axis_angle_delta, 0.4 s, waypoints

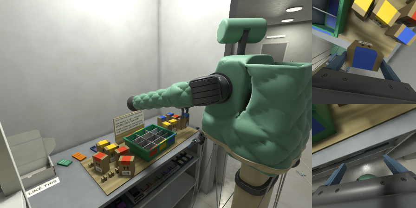R 382 -100 37, 57 0 -82, 0 -100 0, 110. L 555 -158 243, 0 1 -100, 36 -93 0, 94. Base. Camera -340 812 769, 77 -55 -31, -58 -81 -1

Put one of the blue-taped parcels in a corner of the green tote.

right position: 0.0 0.2 0.0; rotation: -0.98 -0.19 -0.06 0.1
left position: -0.5 16.2 2.2; rotation: -0.04 0.01 -1.00 7.0; gripper: 8.8
base: 0.0 0.0 0.0
